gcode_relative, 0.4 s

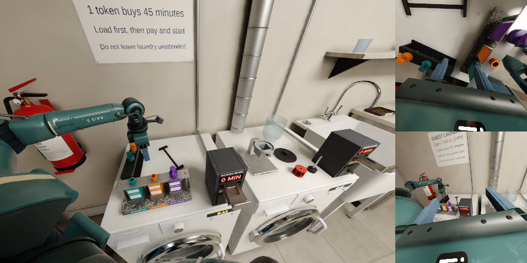R 250 -241 537, 59 80 -7, 81 -59 6, 110. L 394 416 196, -1 1 -100, -65 -76 0, 60. Base. Head 25 34. Camera 109 37 593, 75 35 -56, 42 -91 0

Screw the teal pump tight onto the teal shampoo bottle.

T2 G91 G1 X3.8 Y38.8 Z-12.7 A0.0 B-0.7 C45.8 S59.7
